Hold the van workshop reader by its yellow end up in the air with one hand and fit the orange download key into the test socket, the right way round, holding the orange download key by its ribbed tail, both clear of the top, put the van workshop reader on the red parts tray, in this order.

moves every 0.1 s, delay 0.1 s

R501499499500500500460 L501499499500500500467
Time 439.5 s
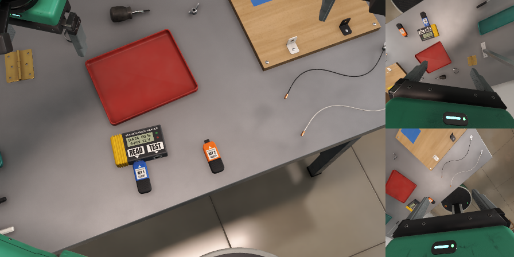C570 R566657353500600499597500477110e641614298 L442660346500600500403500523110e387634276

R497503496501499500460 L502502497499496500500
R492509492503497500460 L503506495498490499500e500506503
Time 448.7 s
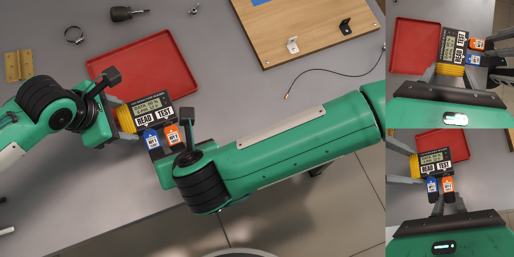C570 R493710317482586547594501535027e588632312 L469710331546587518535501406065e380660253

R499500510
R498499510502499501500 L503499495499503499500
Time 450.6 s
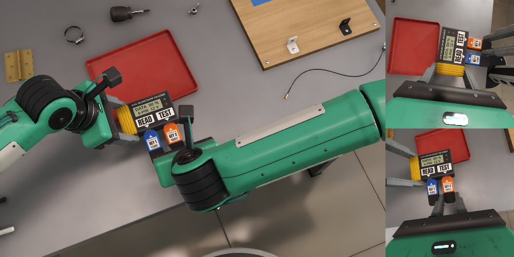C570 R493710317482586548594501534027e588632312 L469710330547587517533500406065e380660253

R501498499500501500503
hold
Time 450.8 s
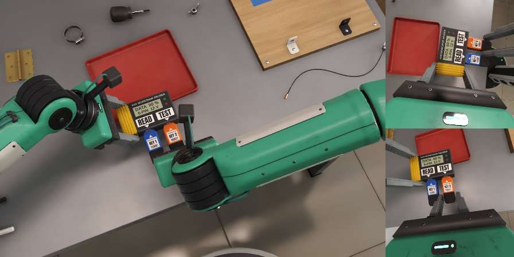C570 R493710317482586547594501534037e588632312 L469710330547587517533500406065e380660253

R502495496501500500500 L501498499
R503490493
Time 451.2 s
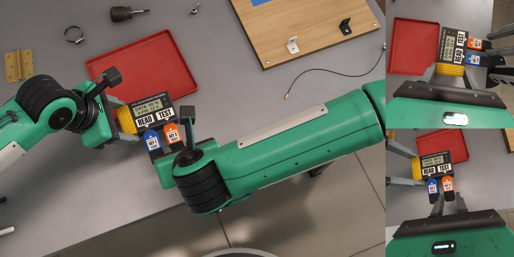C570 R493707316482586548594500534030e589631312 L469710330547587516533500406065e380660253

R513471485
R518469484
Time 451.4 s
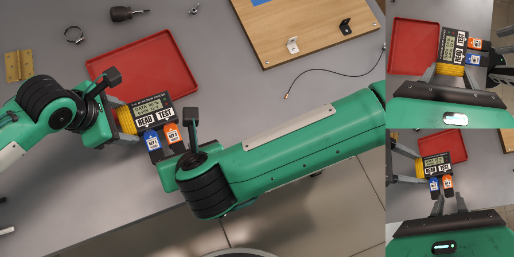C570 R495702313482586548594500534030e590628311 L469710330547587516533500406065e380660253

R520473488
R518481491
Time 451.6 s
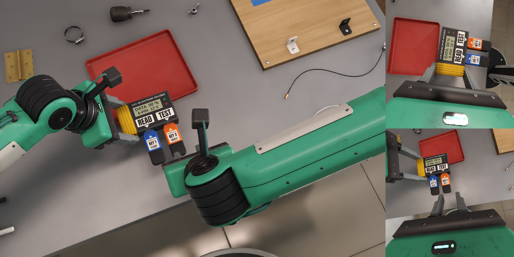C570 R499696310482586548594500534030e593624310 L469710330547587517533500406065e380660253

R511489495
hold
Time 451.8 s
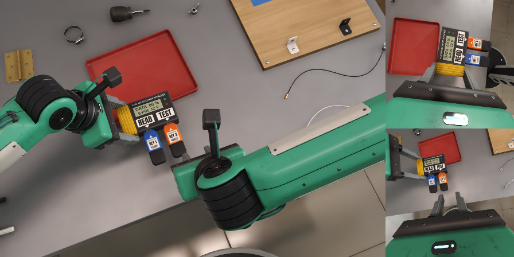C570 R502692309482586548594501534030e597621310 L469710330547587517533500406065e380660253

R501499499
hold
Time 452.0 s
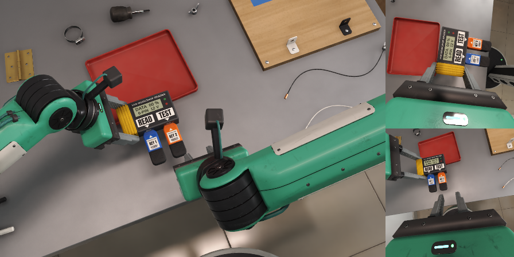C570 R502692309482586548594500534030e598621310 L469710330547587517533500406065e380660253

R501500499500500500540 L501498500
R501500499500500500540 L499499508
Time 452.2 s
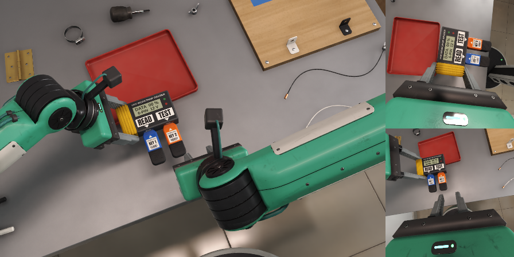C570 R502692309482586548594500534030e598621310 L469710330547587517533500406065e380660253

R501499499500500500540 L496501519500499500500
R501499499500500500540 L492503532500498499500
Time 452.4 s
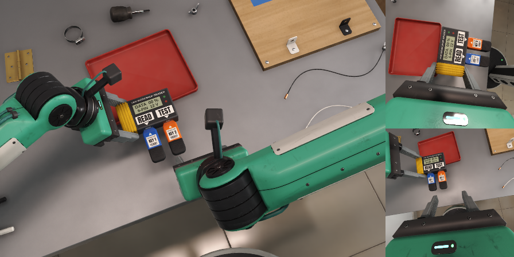C570 R503692309482586548594500534070e598621310 L469710333547587517533500406065e380660254

R501499499500500500535 L491503541500497499500
L490503545
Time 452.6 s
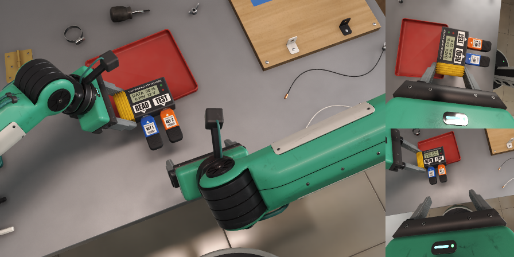C570 R503692309483586548594500534108e598621310 L467711340547586517535499406065e381658259

L490504546501497500500
L489506546501497500500
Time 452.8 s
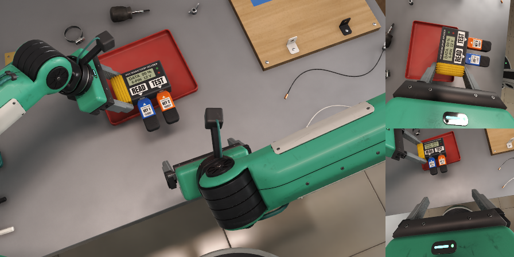C570 R503692309483586548594500534110e598621310 L465712350547587517536499407065e382656265

L490509543501497500500
Re499501500 L492518533e510491528
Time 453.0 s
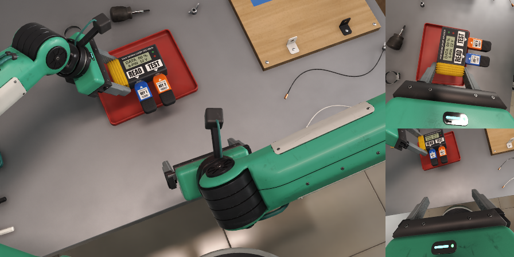C570 R503692309483586548594500534110e598621310 L463714360547587518538499408065e384654272

L495527522500498500500e508494524
L497528511
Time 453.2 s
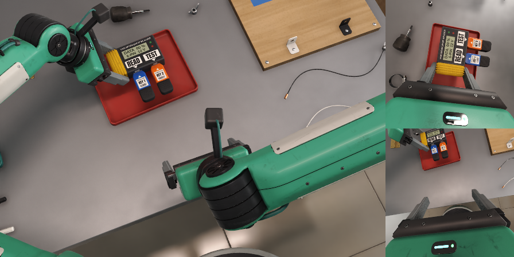C570 R503692309483586548594500534110e598621310 L461719367546587519539499408065e386652278

L499527501
L500518498
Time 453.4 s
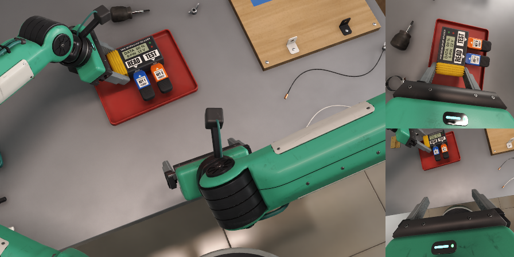C570 R503692309483586548594500534110e598620310 L461725369546587519540499408065e387652282

L500511498
L501505498
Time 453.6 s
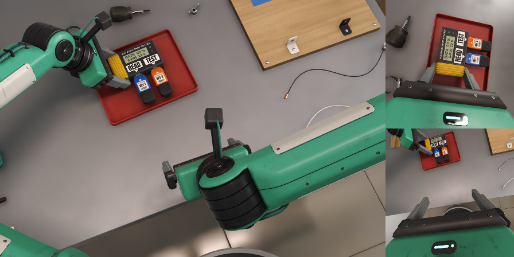C570 R503692309483586548594500534110e598620310 L461729369546587519540499409065e388652283

L501503498
hold
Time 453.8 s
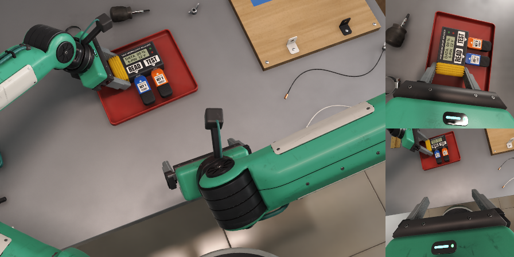C570 R503692309483586548594500534110e598620310 L461730368546587520540499409065e388653283

hold
hold
L501501498500500500510
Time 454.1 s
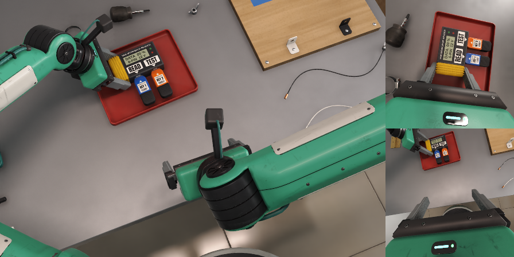C570 R503692309483586548594500534110e598620310 L461730368546587520540500408065e388653283

L501501498500500500507
hold
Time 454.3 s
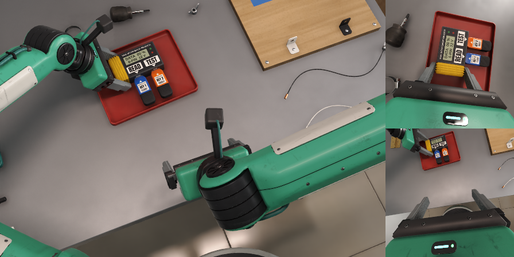C570 R503692309483586548594500534110e598621310 L461731368546587520540500408075e388653283

hold
L501495499
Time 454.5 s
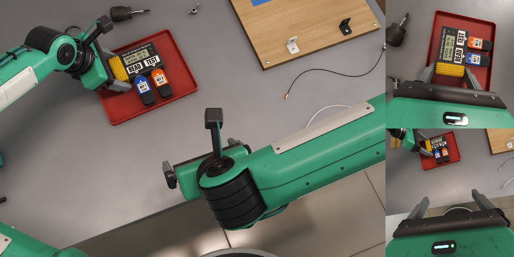C570 R503692309483586548594500534110e598621310 L461731368546587520540500408072e388653283

L501490499
L501482499
